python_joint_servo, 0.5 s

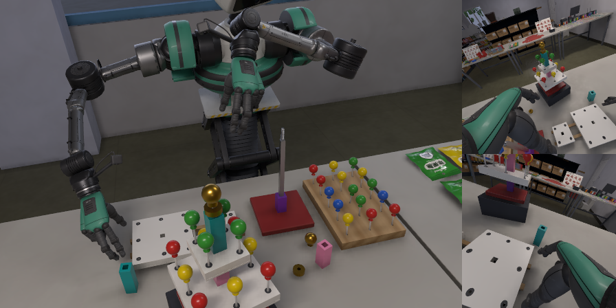R joints 50 83 -59 87 106 -34 1, 528 -449 53, 3 34 -94, 100 -8 0, 96, tips 15 -10 124, 24 101 126, 6 104 126, -10 40 66, -21 39 60. L joints 99 7 -65 92 55 -95 88, 504 -135 344, 2 -34 -94, -100 -9 1, 96, tips 15 9 124, 23 -103 125, 6 -103 125, -10 -40 66, -22 -39 59. Torso joints 228. Base. Camera 1254 -273 754, -82 15 -56, 21 98 -6
right.servo_j([0.878, 1.447, -1.033, 1.512, 1.846, -0.601, 0.020])
right.gripper.move(0.096)
right.move_thumb(0.015, -0.010, 0.124)
right.move_index(0.024, 0.101, 0.126)
right.move_middle(0.006, 0.104, 0.126)
right.move_ring(-0.010, 0.040, 0.066)
right.move_little(-0.021, 0.039, 0.060)
left.servo_j([1.736, 0.124, -1.137, 1.613, 0.964, -1.653, 1.534])
left.gripper.move(0.096)
left.move_thumb(0.015, 0.009, 0.124)
left.move_index(0.023, -0.103, 0.125)
left.move_middle(0.006, -0.103, 0.125)
left.move_ring(-0.010, -0.040, 0.066)
left.move_little(-0.022, -0.039, 0.059)
torso.move(0.228)
base.move(0.000, 0.000, 0.000)

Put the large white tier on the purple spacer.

right.servo_j([0.878, 1.446, -1.033, 1.510, 1.846, -0.601, 0.019])
right.move_thumb(0.015, -0.009, 0.124)
right.move_index(0.024, 0.103, 0.126)
right.move_middle(0.006, 0.104, 0.125)
right.move_ring(-0.010, 0.041, 0.066)
left.servo_j([1.683, 0.108, -1.183, 1.615, 0.906, -1.609, 1.555])
left.move_thumb(0.015, 0.010, 0.124)
left.move_little(-0.021, -0.039, 0.059)
